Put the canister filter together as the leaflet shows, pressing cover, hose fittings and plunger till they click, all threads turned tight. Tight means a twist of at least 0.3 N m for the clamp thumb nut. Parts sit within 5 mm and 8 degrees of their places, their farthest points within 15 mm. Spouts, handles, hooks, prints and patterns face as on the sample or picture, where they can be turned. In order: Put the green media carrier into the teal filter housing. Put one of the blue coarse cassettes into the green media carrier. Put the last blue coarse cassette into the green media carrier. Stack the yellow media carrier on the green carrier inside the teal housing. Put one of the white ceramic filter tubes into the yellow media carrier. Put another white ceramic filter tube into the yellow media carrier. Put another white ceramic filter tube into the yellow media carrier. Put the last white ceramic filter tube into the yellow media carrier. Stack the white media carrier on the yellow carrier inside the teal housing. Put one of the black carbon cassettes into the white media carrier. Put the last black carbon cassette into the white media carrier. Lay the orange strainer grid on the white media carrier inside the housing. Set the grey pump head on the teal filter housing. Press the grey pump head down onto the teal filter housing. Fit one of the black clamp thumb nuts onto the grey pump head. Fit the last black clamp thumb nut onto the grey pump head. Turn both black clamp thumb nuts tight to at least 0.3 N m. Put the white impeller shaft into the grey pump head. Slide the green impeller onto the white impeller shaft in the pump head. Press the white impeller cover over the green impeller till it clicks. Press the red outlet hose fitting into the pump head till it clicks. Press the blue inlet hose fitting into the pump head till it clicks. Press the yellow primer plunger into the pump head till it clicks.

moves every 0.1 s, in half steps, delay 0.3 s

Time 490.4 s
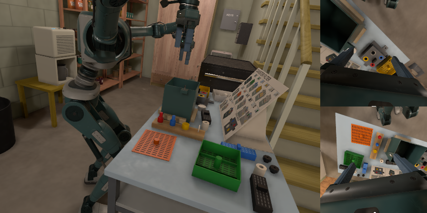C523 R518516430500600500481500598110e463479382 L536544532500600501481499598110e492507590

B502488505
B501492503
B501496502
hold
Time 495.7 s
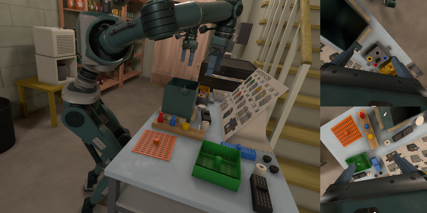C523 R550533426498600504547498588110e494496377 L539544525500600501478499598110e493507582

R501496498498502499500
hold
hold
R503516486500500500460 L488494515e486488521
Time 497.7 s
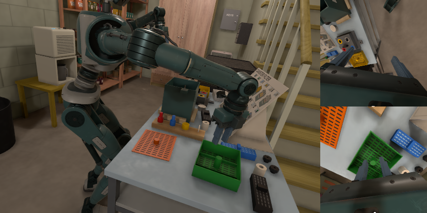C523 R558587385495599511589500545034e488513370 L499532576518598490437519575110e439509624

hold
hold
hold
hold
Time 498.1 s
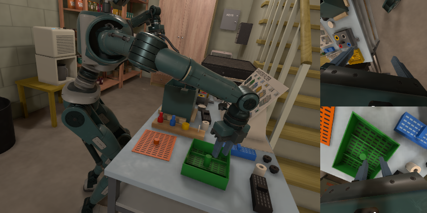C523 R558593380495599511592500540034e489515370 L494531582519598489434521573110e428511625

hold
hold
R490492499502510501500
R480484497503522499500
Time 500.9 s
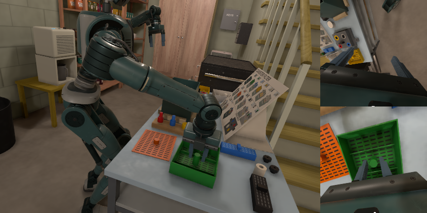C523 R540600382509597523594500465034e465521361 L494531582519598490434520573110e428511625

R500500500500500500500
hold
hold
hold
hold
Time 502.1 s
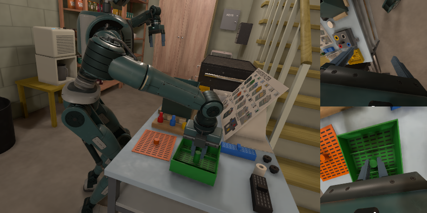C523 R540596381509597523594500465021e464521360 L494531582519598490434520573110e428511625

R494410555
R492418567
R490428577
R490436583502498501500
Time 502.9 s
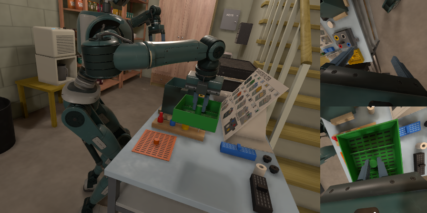C523 R537561403508597523594500466021e465520361 L494531582519598490434520573110e428511625

R487462599502498501500
R486466601502498501500
R488470602502498501500e562458534
R488472602e562452541
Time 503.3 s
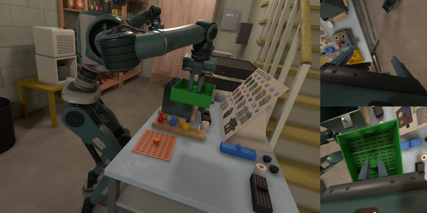C523 R535550423508597522595500467021e475515363 L494531582519598490434520573110e428511625

R488474602500498500500
R489478598500496500500
R496488585
R503500575
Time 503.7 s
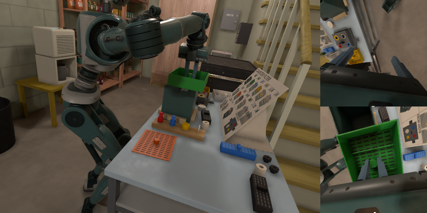C523 R532544445507597523595500468021e489506371 L494531582519598490434520573110e428512625

R510512580e550476558
R513522589e552476569
R514536587e552488571
R514544577502498501500e545502564
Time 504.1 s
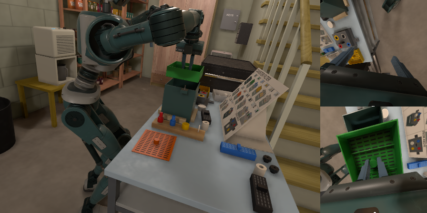C523 R531541465507597523595500470021e501499382 L494531582519598490434520573110e428511625

R508542549e529506544
R505536523
R502520507
hold
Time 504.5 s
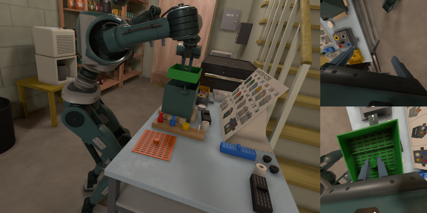C523 R533548483506597523596501471021e513496398 L494531582519598490434520573110e428511625

hold
hold
R501508498
R501520496499502497500
R501526496
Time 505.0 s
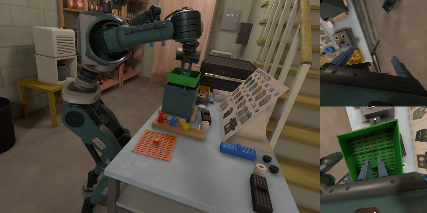C523 R534553486506597524596501471021e515497400 L494531582519598490434520573110e428511625

R501530498
R500546500
R500562500
R500570500
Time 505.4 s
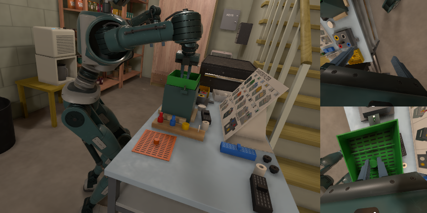C523 R534556486507597523595500470021e515498400 L494531582519598490434520573110e428511625

R500572500
R500570500e508524507
R500570500
R500570500
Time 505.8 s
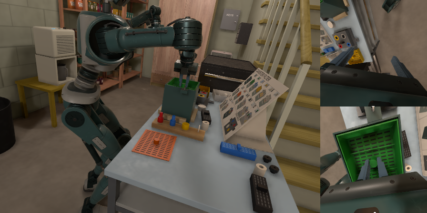C523 R534569486507597523595500470021e517504401 L494531582519598490434520573110e428511625

R500570500
R500562500
R498552499
R498538499
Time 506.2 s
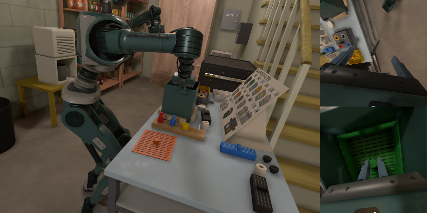C523 R534585486507597523595500470021e519510402 L494531582519598490434520573110e428512625

R500524500
R500512500
R500502500
hold
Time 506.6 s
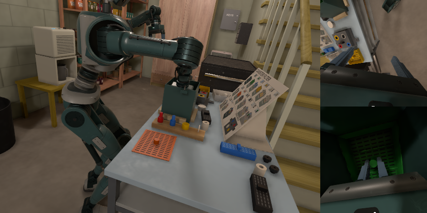C523 R534597486507597523595500470021e520517404 L494531582519598490434520573110e428512625

hold
R500502500500500500510
R500502500500500500507
hold
hold
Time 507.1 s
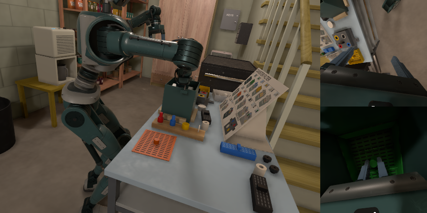C523 R534599486507597523595500470021e520517404 L494531582519598490434520573110e428512625

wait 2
R500482500
R500462500
R503438499e494464492
R501420496e490456486
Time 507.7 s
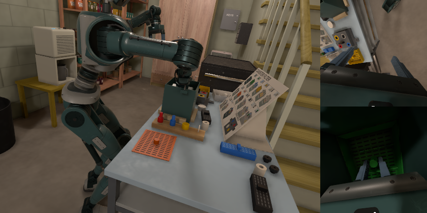C523 R534599486507597523595500470028e520518404 L494531582519598490434520573110e428512625

R503406492502500501500e483456475
R507402486503498499496e478460471
R513402475503498499500e473462463
R519408462504500499500
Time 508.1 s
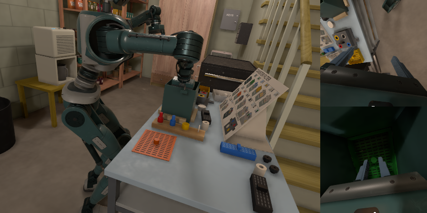C523 R534586486507597523595500470028e519511402 L494531582519598489434521573110e428511625

R528424444504500499500
R534444427504500499500
R540470416507500498500
R543494411507498498500
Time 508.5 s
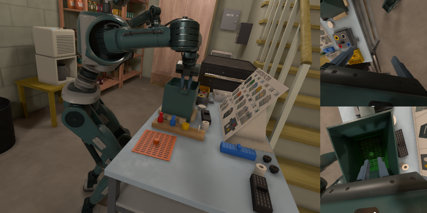C523 R536567482508596525596500471024e513503394 L494531582519598489434520573110e428512625

R544512409507498498500
R543526411505500498500
R543534413505500498500e461520465
R546536416507498498500
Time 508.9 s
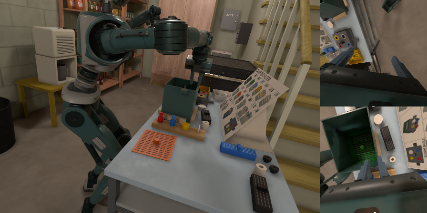C523 R545557463509595531596500471024e502506381 L494531582519598489434521573110e428512625

R550536418507498498500
R554536419505500498500
R559534421505500498500
R562534424505500498500
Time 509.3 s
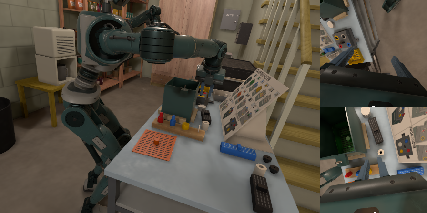C523 R555564444510593536596501472024e494511374 L494531582519598489434521573110e428511625

R562534426503500497500
R561536428
R560542430503500499500
R557550433e541518533
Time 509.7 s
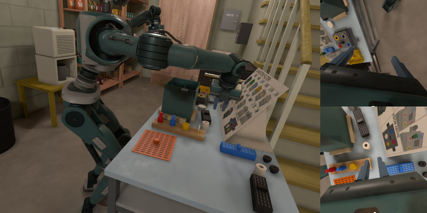C523 R568571427511591541596501472024e494515373 L494531582519598489434520573110e428512625

R550560441e546518539
R540564452e541528542 Le498496499
R525554471
R511542487
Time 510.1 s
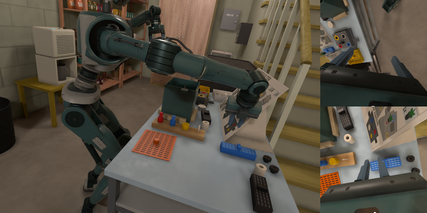C523 R581581411511590543596501473024e501518379 L494531582519598490434520573110e428511625

R503522497
hold
hold
hold
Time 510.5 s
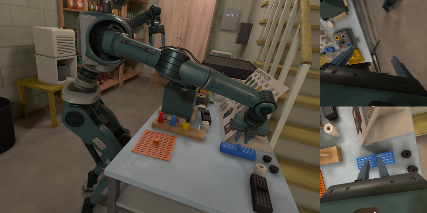C523 R586592405511590543596501473024e508524386 L494531582519598490434521573110e428511625

R501514498
R500526500
R500528500
R500522500
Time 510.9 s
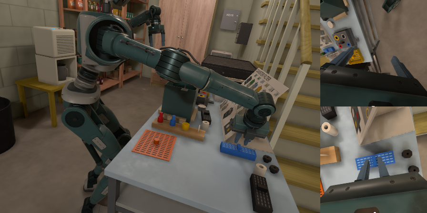C523 R587593404512590542596500472024e508524386 L494531582519598490434520573110e428511625

hold
R500504500
hold
R500500500501500498483
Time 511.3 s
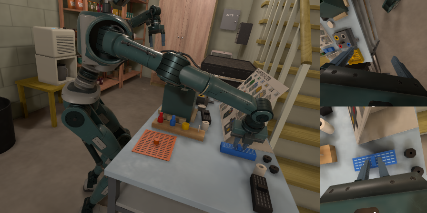C523 R587599404512590543596500472024e509527387 L494531582519598490434520573110e428511625

hold
hold
hold
hold
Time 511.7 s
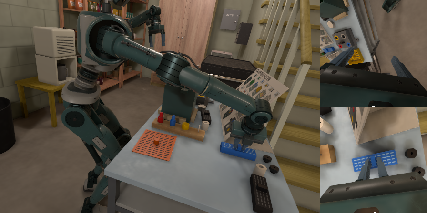C523 R587599404513590543596500472017e509527387 L494531582519598490434520573110e428511625

R500500500499500502495
hold
hold
hold
R500484500
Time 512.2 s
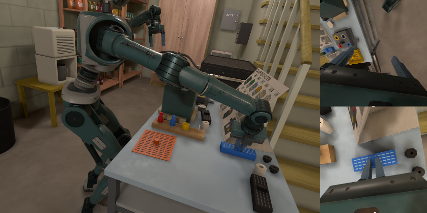C523 R587599404512590543596500472011e509527387 L494531582519598490434520573110e428511625

R500464500
R499440502
R497420503
R495406509
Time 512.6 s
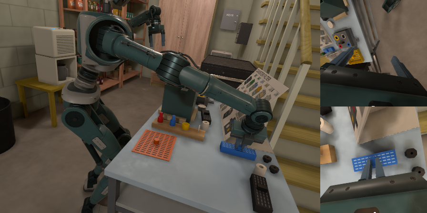C523 R587598404512590542596500472011e508527387 L494531582519598490434520573110e428511625

R490402518
R483404530
R475410540
R470418551e473468480
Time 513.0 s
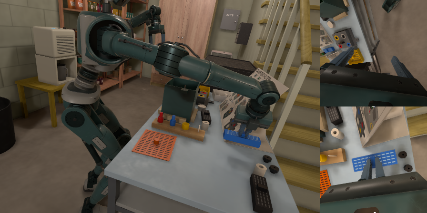C523 R586581405512590542596500472011e505520383 L494531582519598490434520573110e428511625

R464428562e474470483
R455444573
R453458581500502500500
R451470585
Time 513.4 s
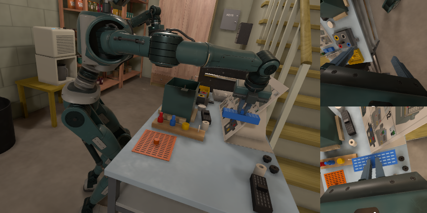C523 R581562414512590542596500472011e500512378 L494531582519598490434520573110e428511625

R449478586
R448484588502500501500
R450486590
R451488591e512484513
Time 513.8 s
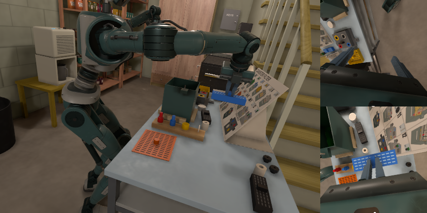C523 R571552431513590541596499471011e496509376 L494531582519598490434520573110e428511625

R453490592e519478519
R457492593500502500500e525478526
R459496594e529480531
R461496594e533476539
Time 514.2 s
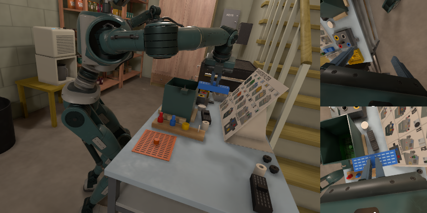C523 R560549450513590542596499471011e497507377 L494531582519598490434520573110e428511625

R460498596
R460500596
R461504594
R463508589
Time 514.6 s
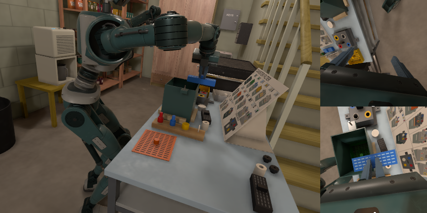C523 R550548471514590541595499470011e504501384 L494531582519598490434520573110e428511625

R466514579502500501500
R476518557e521488543
R486520533
R495512513
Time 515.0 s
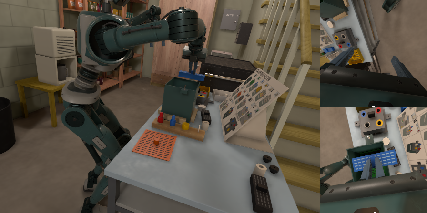C523 R542548491514590541595499470011e513497397 L494531582519598490434520573110e428511625

hold
hold
hold
R501520498
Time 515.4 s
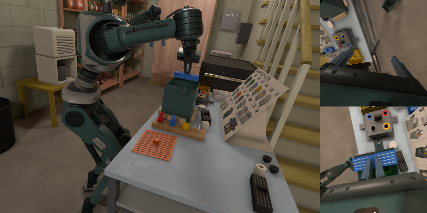C523 R538552500513590541595500470011e516496404 L494531582519598490434520573110e428511625

R501542498
R500560500
R500566500
R500572500500502500500
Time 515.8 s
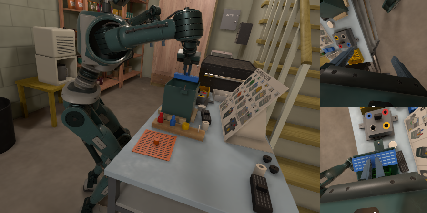C523 R538555500513590541595500470011e516497404 L494531582519598490434520573110e428511625

R500572500
R500572500e509528510
R500568500e508526507
R500556500e507524509
